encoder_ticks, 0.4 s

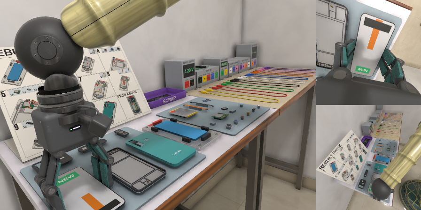R joints 132 0 52 89 -40 -64 63, 698 188 904, 0 0 -100, 3 100 0, 74. Torso joints 443. Camera 370 319 1140, 67 -69 -29, -73 -68 -7
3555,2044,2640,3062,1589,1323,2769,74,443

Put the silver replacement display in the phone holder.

3568,2055,2641,3062,1596,1309,2758,70,443
